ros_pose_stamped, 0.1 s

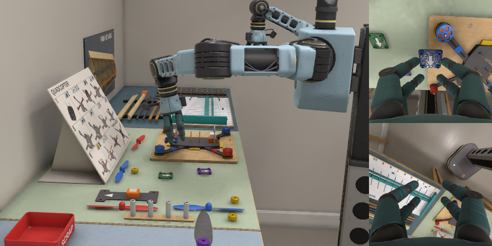R 326 -423 254, 0 0 -100, -70 71 0, 42, tips 19 -29 131, 19 29 131, -19 29 131, -19 -29 131. L 466 167 84, -20 -5 -98, 29 -96 -1, 38, tips 18 27 131, 19 -27 131, -19 -20 130, -19 20 130. Base. Camera 9 1534 509, 29 -92 -26, -95 -31 2
right_pose: {position: {x: 0.3257, y: -0.4233, z: 0.2540}, orientation: {x: -0.379, y: 0.925, z: -0.001, w: 0.001}}
right_gripper: {position: 0.0419}
right_thumb: {thumb_x: 0.0186, thumb_y: -0.0292, thumb_z: 0.1306}
right_index: {index_x: 0.0186, index_y: 0.0290, index_z: 0.1314}
right_middle: {middle_x: -0.0186, middle_y: 0.0290, middle_z: 0.1314}
right_ring: {ring_x: -0.0186, ring_y: -0.0289, ring_z: 0.1314}
left_pose: {position: {x: 0.4661, y: 0.1668, z: 0.0842}, orientation: {x: 0.984, y: 0.147, z: -0.102, w: 0.010}}
left_gripper: {position: 0.0378}
left_thumb: {thumb_x: 0.0185, thumb_y: 0.0267, thumb_z: 0.1307}
left_index: {index_x: 0.0186, index_y: -0.0273, index_z: 0.1312}
left_middle: {middle_x: -0.0186, middle_y: -0.0203, middle_z: 0.1296}
left_ring: {ring_x: -0.0186, ring_y: 0.0204, ring_z: 0.1297}
base: {forward: 0.0000, left: 0.0000, turn_left: 0.000}

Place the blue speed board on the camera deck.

right_pose: {position: {x: 0.3256, y: -0.4234, z: 0.2541}, orientation: {x: -0.379, y: 0.925, z: 0.000, w: 0.001}}
right_thumb: {thumb_x: 0.0186, thumb_y: -0.0299, thumb_z: 0.1312}
right_index: {index_x: 0.0186, index_y: 0.0293, index_z: 0.1314}
right_middle: {middle_x: -0.0186, middle_y: 0.0293, middle_z: 0.1314}
right_ring: {ring_x: -0.0186, ring_y: -0.0293, ring_z: 0.1314}
left_pose: {position: {x: 0.4518, y: 0.0834, z: 0.0877}, orientation: {x: 0.984, y: 0.141, z: -0.105, w: 0.011}}
left_gripper: {position: 0.0229}
left_thumb: {thumb_x: 0.0185, thumb_y: 0.0225, thumb_z: 0.1300}
left_index: {index_x: 0.0186, index_y: -0.0195, index_z: 0.1299}
left_middle: {middle_x: -0.0186, middle_y: -0.0197, middle_z: 0.1296}
left_ring: {ring_x: -0.0186, ring_y: 0.0198, ring_z: 0.1298}
base: {forward: 0.0002, left: 0.0001, turn_left: 0.000}
